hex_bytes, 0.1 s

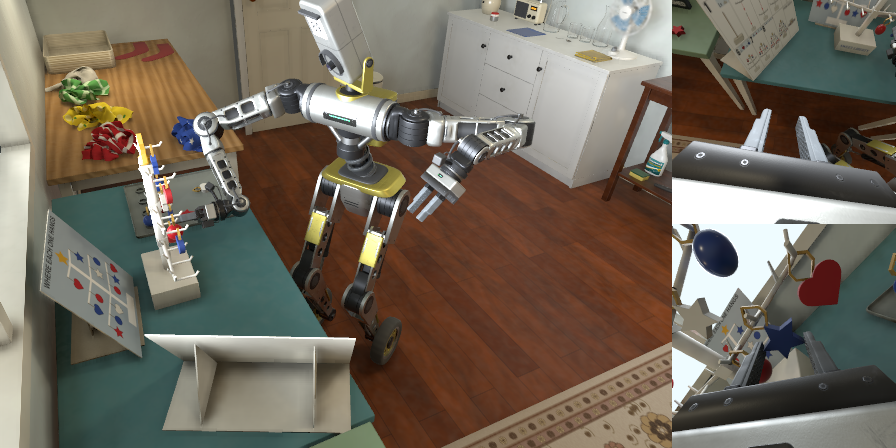R -481 898 1268, -90 0 -43, -34 59 73, 54. L 225 709 1058, -63 72 -30, -39 5 92, 36. Base. Camera 1026, 1 58 82, 100 -2 0

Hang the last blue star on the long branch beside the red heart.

7E18198438008008008FC800800800800800800AC8800800800
